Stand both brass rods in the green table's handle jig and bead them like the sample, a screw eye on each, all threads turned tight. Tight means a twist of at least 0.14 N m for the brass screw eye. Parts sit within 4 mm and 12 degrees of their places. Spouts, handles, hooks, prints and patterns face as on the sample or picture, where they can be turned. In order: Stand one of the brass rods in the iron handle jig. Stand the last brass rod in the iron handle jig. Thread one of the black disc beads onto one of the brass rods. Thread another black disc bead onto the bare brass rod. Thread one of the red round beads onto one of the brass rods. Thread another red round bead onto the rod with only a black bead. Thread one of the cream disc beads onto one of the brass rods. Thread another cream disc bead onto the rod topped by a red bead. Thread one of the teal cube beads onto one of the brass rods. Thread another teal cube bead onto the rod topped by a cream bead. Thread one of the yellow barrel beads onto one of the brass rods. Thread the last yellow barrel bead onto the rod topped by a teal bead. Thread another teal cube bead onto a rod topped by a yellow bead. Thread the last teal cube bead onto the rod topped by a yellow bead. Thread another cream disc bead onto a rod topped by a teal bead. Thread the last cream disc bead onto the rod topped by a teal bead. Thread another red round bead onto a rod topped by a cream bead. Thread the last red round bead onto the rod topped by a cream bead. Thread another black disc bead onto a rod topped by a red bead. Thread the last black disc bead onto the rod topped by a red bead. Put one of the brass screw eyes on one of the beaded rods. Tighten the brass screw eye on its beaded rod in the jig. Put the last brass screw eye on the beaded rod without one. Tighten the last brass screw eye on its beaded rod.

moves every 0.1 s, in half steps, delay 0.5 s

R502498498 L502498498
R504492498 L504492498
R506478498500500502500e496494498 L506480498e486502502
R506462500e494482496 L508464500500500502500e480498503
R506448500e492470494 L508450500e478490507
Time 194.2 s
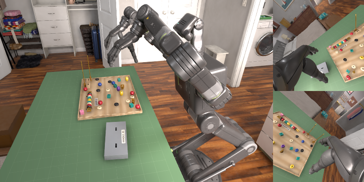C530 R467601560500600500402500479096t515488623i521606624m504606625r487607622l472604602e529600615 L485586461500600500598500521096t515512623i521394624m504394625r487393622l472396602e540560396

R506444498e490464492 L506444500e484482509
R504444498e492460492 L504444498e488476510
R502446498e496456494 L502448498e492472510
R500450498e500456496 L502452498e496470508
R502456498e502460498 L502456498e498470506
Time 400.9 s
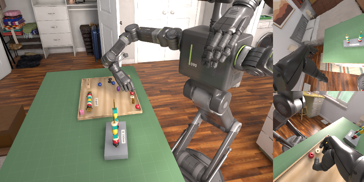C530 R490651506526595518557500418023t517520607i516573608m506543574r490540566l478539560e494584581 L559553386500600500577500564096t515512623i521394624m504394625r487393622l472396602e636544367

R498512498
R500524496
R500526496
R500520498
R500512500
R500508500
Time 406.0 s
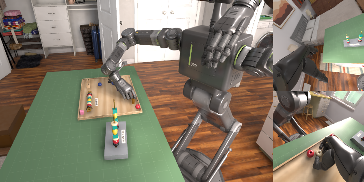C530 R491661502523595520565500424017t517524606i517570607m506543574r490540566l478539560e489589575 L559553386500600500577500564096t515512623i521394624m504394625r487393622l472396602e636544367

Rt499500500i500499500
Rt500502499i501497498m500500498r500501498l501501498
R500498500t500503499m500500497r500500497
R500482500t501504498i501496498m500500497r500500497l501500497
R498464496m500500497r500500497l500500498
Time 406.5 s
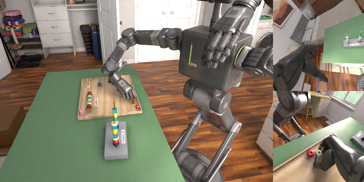C530 R491661502523595520565500424012t517527606i518564608m506543574r490540566l478539560e489589575 L559553386500600500577500564096t515512623i521394624m504394625r487393622l472396602e636544367

R493446478500508500500t500503499m500500497r500500497l500500498
R485436456500518500500t499501499i500496499m500500497l500500498
R478434431500528500500r500501498l500501498
R471438413500534500500
R467440403500538500500r500501500
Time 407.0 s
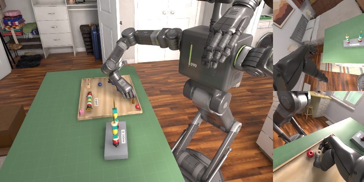C530 R491659502523595520566500424011t518528607i518564608m506544571r490540563l479539557e489589575 L559553386500600500577500564096t515512623i521394624m504394625r487393622l472396602e636544367

R467442401500540500500e471500453
R467440401498540500500e472494451
R467440403498540500500e472492447
R469442405500538500500e474492447
R469442405500540500500
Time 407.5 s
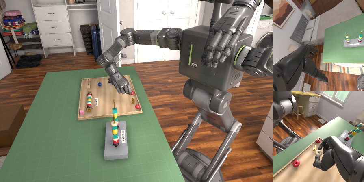C530 R486644488526595516550500413011t517528607i518564608m506544567r490541560l478541554e487588572 L559553386500600500577500564096t515512623i521394624m504394625r487393622l472396602e636544367

R469442403500540500500
R469440403500540500500
R469440403498540502500
R471442403498540502500t500502499i501496498
R477448409500536500500t500503499i501495498r500500499
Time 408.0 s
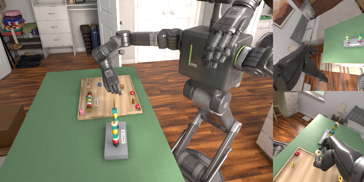C530 R478630465530595507520500402011t517528607i518564608m506544567r490541560l478541554e480587560 L559553386500600500577500564096t515512623i521394624m504394625r487393622l472396602e636544367

R485456413500530500500m500501499e488470432
R498474428500520500500t500503498m500501498r500501498l500500499
R510490444
R513498470498504502500r500501498l500501499
Rt500502498i500496498
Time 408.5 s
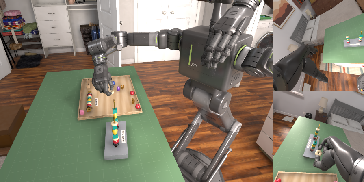C530 R471617441531595496487500401011t517528607i518564608m506544567r490541560l478541554e474584544 L559553386500600500577500564096t515512623i521394624m504394625r487393622l472396602e636544367

R502498502m500500501r500500501l501500501
Rt500501499r500499502
Rm500499502
Rl500499501
hold
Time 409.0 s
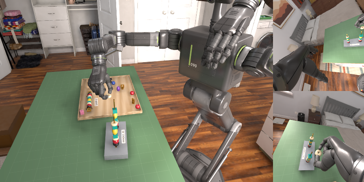C530 R471612427530595492475500403011t517528607i518564608m506545565r490542558l478541553e472580531 L559553386500600500577500564096t515512623i521394624m504394625r487393622l472396602e636544367

R500498504
hold
hold
hold
R518500499
R532502495
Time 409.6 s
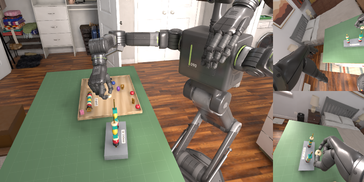C530 R471612427530595492475500403011t517528607i518564608m506544567r490541560l478540554e472580531 L559553386500600500577500564096t515512623i521394624m504394625r487393622l472396602e636544367

R534506493
R524508495
R514510498
R506510500
R500512502
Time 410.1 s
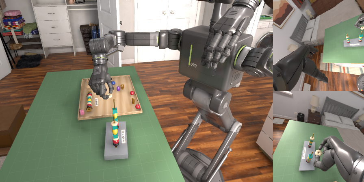C530 R472612427530595492475500403011t517528607i518564608m506544568r490541560l478540555e472580531 L559553386500600500577500564096t515512623i521394624m504394625r487393622l472396602e636544367

R500512502
R500508502
hold
R500500502
hold
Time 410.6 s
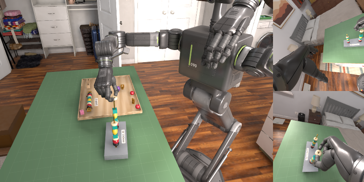C530 R477615426530595492475500403011t517528607i518564608m506544568r490541560l478540555e472581531 L559553386500600500577500564096t515512623i521394624m504394625r487393622l472396602e636544367

hold
R500516500
R500534500
R500548502
R500542502
R500528502
hold
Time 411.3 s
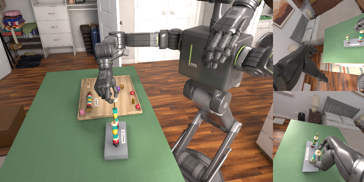C530 R477616426530595492475500403011t517528607i518564608m506544568r490541560l478540555e472582531 L559553386500600500577500564096t515512623i521394624m504394625r487393622l472396602e636544367

R500500502500500500500
hold
hold
R500500502i500498499
R500502502t500499500i500499500
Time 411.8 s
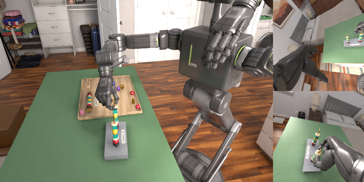C530 R477625426530595492475500403011t517528607i518564608m506544568r490541560l478540555e472586531 L559553386500600500577500564096t515512623i521394624m504394625r487393622l472396602e636544367

R500504502i500501500
R500504500t500498500i500502500
R500504500t500497500i500504500
R496502502t499494501i499508500m500500503r500500502l500500502
R478486507t499496500m500500505r500500503l500500503
R459470519m500500505r500501503e500484510
R457468545500496500500r500500502e501484532
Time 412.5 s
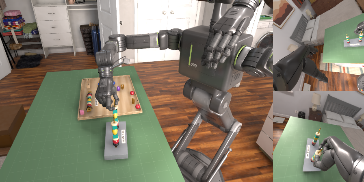C530 R477626426530595492475500403012t517527607i518564608m506544568r490541560l478540555e472586531 L559553386500600500577500564096t515512623i521394624m504394625r487393622l472396602e636544367

R472484573500490500500m500500502r500500502l501500502e506492560
R497504596500486500500
R521514605500484500500
R535530609500484500500r500499501l500499501
R537534609500482500500
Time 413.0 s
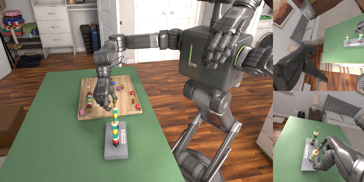C530 R473625427530595492475500403021t516522607i517573608m506543572r490542562l478540557e472585532 L559553386500600500577500564096t515512623i521394624m504394625r487393622l472396602e636544367

R537538607500482498500r500499501
R535538605502482498500
R535540605502482498500
R533540605500482500500
R533540605500482500500
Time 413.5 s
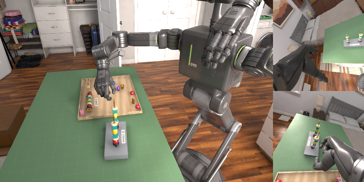C530 R473625448530595495485500401022t516521607i517573608m506543574r490541565l479540559e476585550 L559553386500600500577500564096t515512623i521394624m504394625r487393622l472396602e636544367

R535540603500482500500
R535540603502482498500
R535540603502482498500
R531540599502484498500
R529542593500486500500
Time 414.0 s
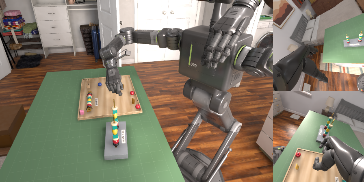C530 R482635474530595500500500400022t516521607i517573608m506543574r490540566l478539560e487585572 L559553386500600500577500564096t515512623i521394624m504394625r487393622l472396602e636544367

R522546573500490500500
R514546550500494500500
R505532526
hold
hold
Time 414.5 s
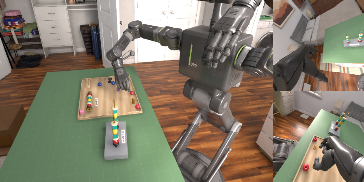C530 R490645499531595504514500401022t516521607i517573608m506543574r490540566l478539560e500579588 L559553386500600500577500564096t515512623i521394624m504394625r487393622l472396602e636544367

hold
hold
hold
R498500496
R498500494
